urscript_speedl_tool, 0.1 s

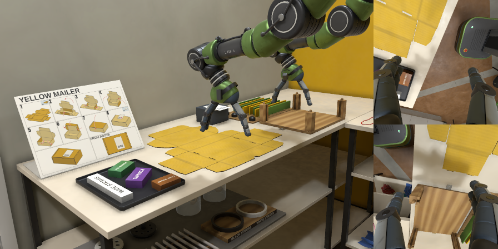R 421 359 1521, 0 100 0, -86 0 51, 126, tips 0 -75 146, 12 74 147, -12 74 147. L 105 345 1117, 0 100 0, 86 0 -51, 126, tips 0 75 145, 12 -74 147, -12 -74 147. Base. Camera 1306, -1 28 96, 100 5 0

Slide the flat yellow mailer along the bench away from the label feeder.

speedl(in_tool([0.000, 0.000, 0.000, 0.00, 0.00, 0.00]), a=5) # right
rq_move(0) # right
set_thumb([0.000, 0.000, 0.000]) # right
set_index([0.000, 0.000, 0.000]) # right
set_middle([0.000, 0.000, 0.000]) # right
speedl(in_tool([0.000, 0.000, 0.000, 0.00, 0.00, 0.00]), a=5) # left
rq_move(0) # left
set_thumb([0.000, 0.000, 0.000]) # left
set_index([0.000, 0.000, 0.000]) # left
set_middle([0.000, 0.000, 0.000]) # left
set_base([0.093, -0.012, -0.41])
